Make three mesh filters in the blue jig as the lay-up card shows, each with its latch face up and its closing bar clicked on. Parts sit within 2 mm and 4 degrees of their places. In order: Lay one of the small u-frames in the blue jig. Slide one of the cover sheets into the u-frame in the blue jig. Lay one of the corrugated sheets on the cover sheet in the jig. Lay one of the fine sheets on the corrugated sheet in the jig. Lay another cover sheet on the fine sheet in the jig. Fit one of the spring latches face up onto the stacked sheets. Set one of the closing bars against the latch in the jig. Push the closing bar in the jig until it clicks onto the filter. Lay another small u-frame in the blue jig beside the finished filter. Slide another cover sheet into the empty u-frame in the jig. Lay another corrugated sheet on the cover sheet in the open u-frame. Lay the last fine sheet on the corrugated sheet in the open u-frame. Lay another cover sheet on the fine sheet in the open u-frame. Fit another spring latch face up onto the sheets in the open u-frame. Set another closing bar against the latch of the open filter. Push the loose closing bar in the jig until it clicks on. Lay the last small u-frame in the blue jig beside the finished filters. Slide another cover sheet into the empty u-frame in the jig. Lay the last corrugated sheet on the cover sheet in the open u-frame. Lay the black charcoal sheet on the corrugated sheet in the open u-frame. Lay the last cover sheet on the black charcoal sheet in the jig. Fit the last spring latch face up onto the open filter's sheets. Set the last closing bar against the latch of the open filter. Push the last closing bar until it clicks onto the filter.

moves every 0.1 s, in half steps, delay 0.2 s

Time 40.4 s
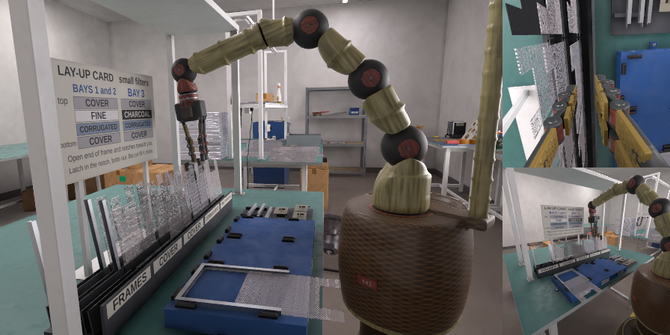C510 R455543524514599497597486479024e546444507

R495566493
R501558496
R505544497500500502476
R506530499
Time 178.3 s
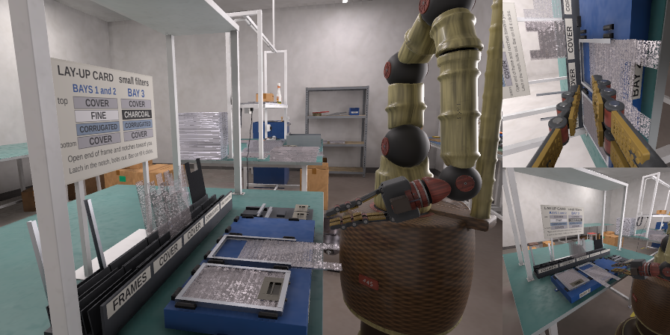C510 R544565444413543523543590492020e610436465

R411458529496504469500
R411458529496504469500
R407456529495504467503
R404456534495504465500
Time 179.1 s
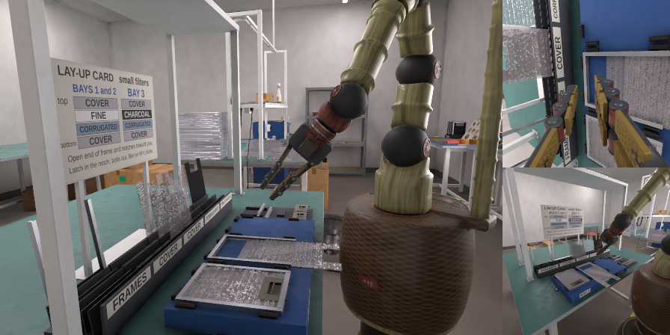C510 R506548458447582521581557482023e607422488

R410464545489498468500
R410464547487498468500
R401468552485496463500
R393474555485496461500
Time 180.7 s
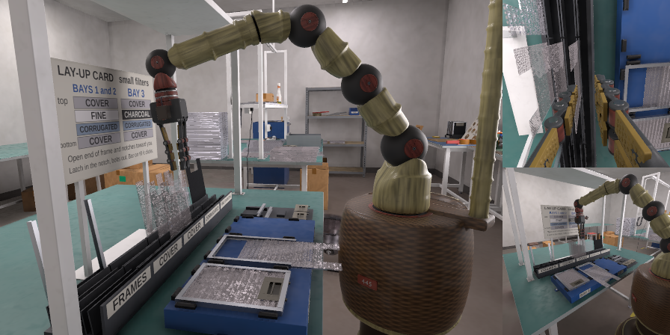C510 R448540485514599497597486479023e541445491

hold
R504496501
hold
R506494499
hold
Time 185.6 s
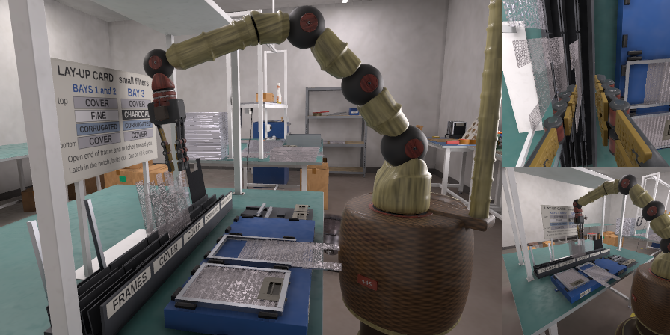C510 R447540482513599497597486479024e540446490

R491548495
R487560492500500500497
R493564493
R501558494
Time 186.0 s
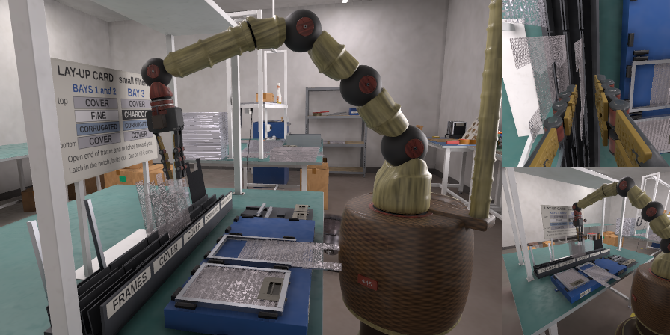C510 R444552481514599497597486479024e536450490

R507544497500500500476
R506528499
R504514499
hold
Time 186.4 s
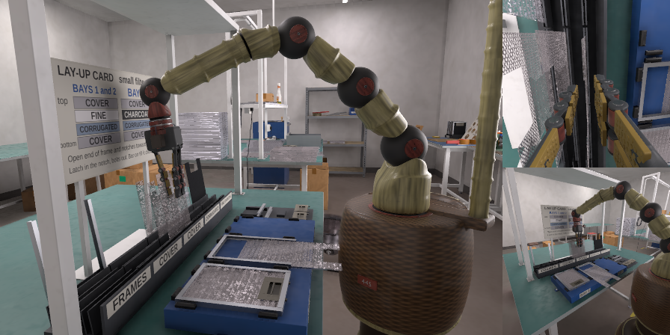C510 R444561481515599497597485479012e533454489

hold
R502494500
hold
hold
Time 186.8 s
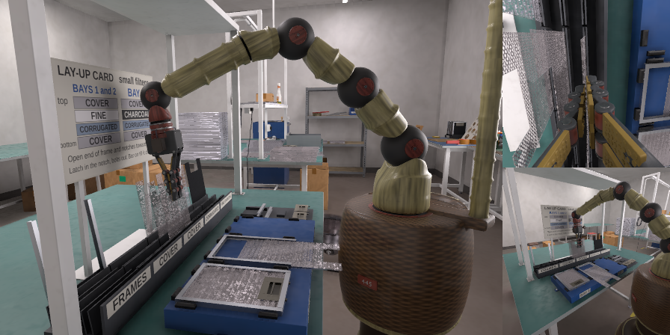C510 R445562480515599497597485479001e533454489

hold
R500484500
R500474502
R498468502
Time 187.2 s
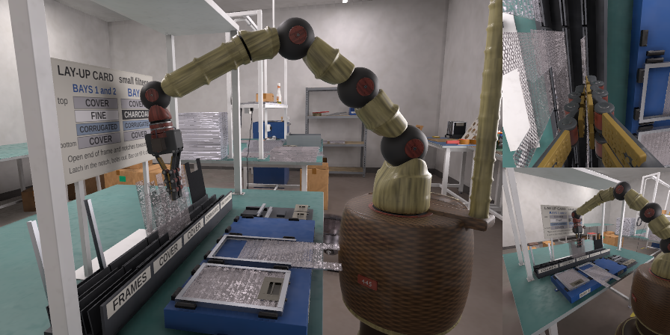C510 R444561480515599497597485479000e533454489

R500466502
R498460500
R498452502
R496444501
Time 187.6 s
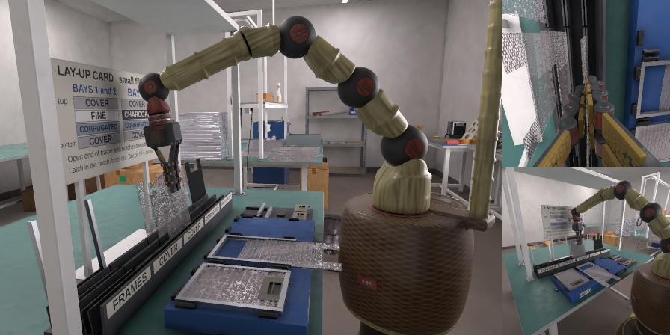C510 R444554481515599497597485479000e534452489

R498438500502500502500
R515436496503500508500
R536438489502500514500
R566456479503500521500
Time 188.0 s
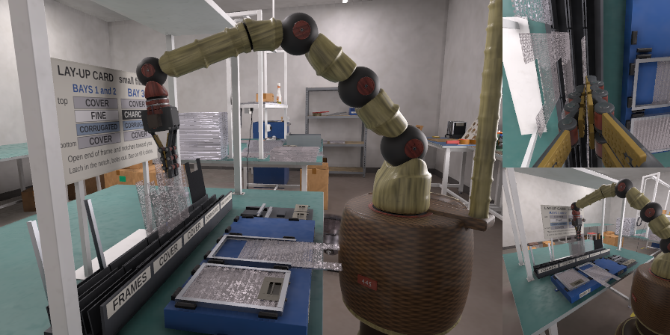C510 R444541480510599498597489479000e538448489

R587478474506500525500
R597494472508500529500
R604498467508500531500
R610504464509502534500
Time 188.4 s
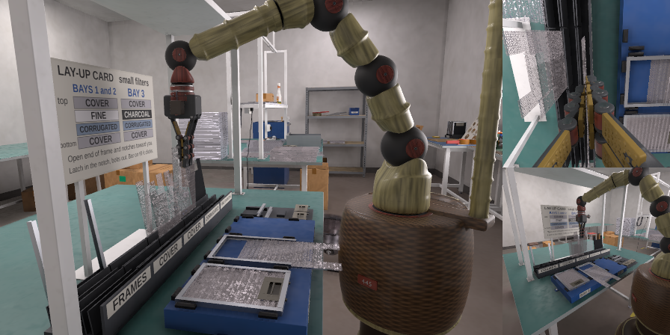C510 R459537475493600502598507479000e563432487

R615512458511502538500
R616520452513502538500
R608524453513502534500
R597526458511504532500
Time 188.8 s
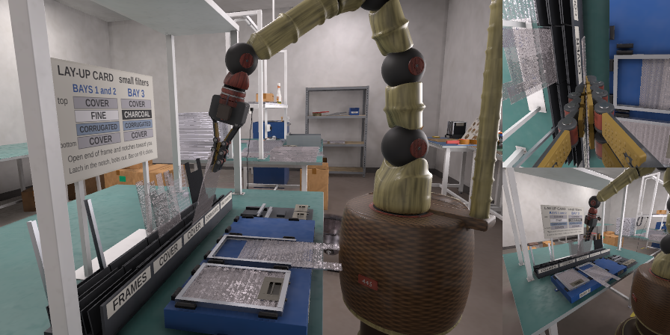C510 R483540466466593511591536480000e593422487

R591528461510504530500
R592528463510504530500
R592528463510504530500
R592532463509502532500e511514492
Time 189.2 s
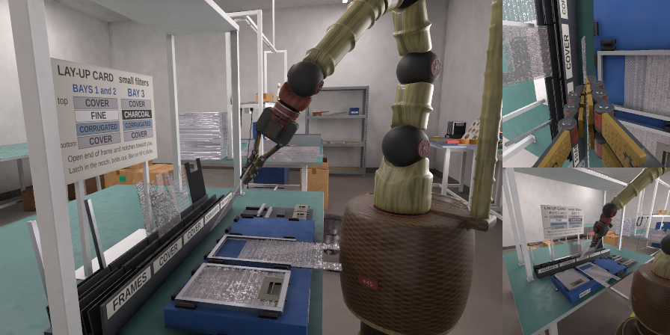C510 R505547456443579521578560483000e608423489

R592538463507500533500
R592542465507500533500
R593544469505500533500
R593548473505498533500
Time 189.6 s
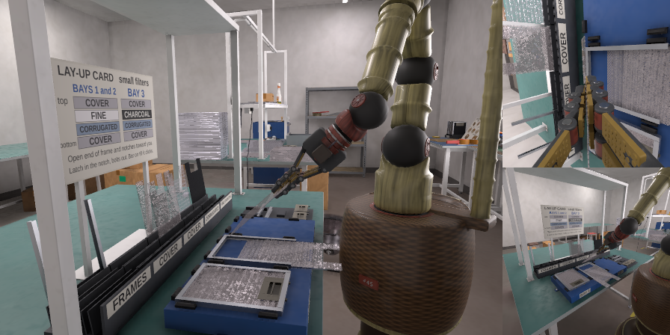C510 R523554448427563525563577487000e609427485

R595552475505496533500
R595554475505496533500
R597560476503496533500
R600564478503496535500
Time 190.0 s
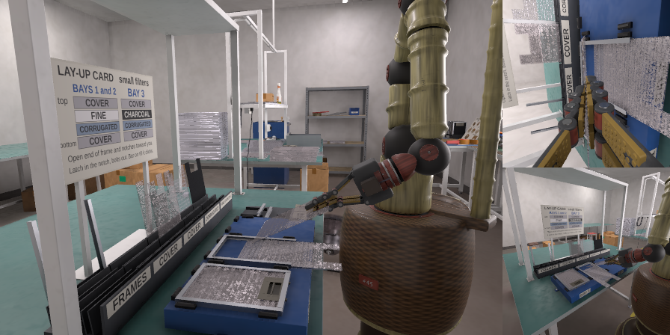C510 R543565442412542525541591493000e610438462

R592564481503496533500
R579560483504498531500
R558558488504504525500
R541556494505508521500
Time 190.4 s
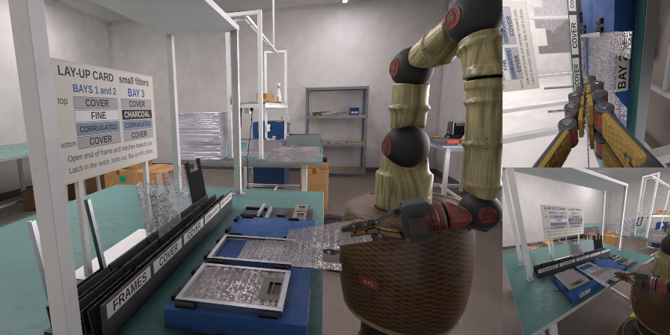C510 R562578436404517521517598496000e626461434

R525548496504510517500
R514538498504508513500
R508522501503506507500
R504508503
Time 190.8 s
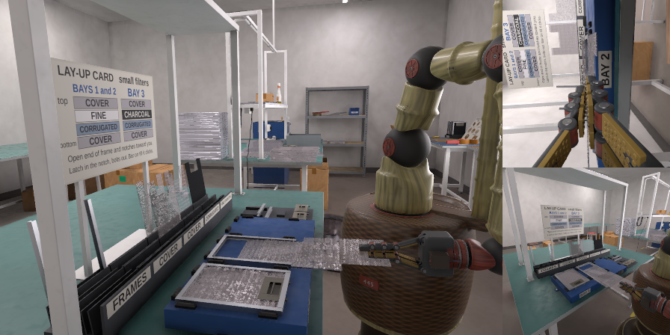C510 R569588434404503527503600500000e634481421

hold
hold
hold
hold
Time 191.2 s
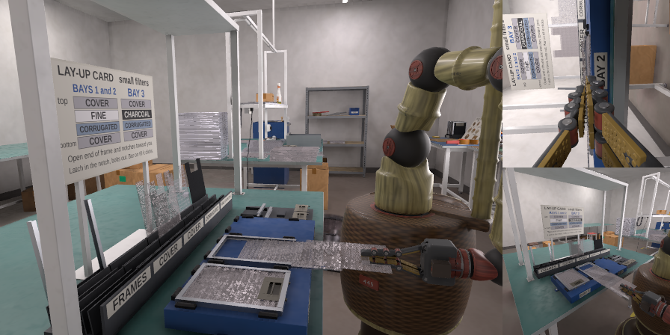C510 R569589434404502528502600500000e635483420

R499498504
R497498504
hold
R498498502
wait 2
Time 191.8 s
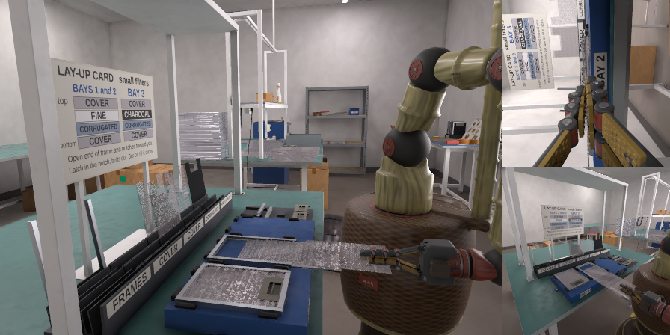C510 R569589434404502528502600500000e634483420

R495502505498498502500
R489506506
R483506508
R483502504
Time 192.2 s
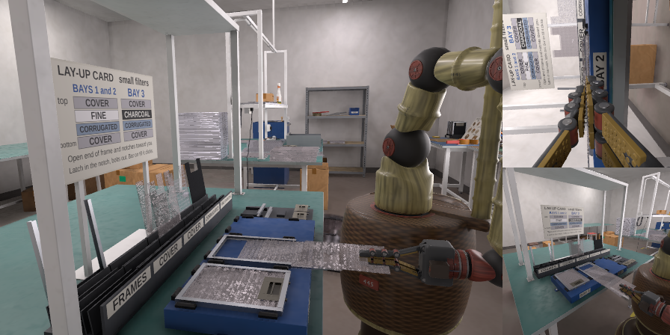C510 R567591435404501527501600499000e633485419

R485500504
R485498504
R486498500
R488498498
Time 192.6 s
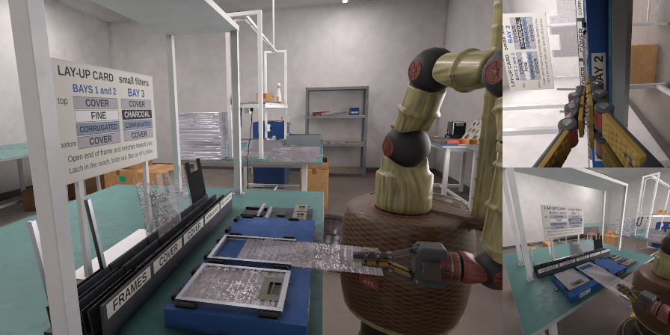C510 R564591435404501527501600500000e630485418

R488498500
R483498506500496498500
R476498513500494500500
R471498520500492500500
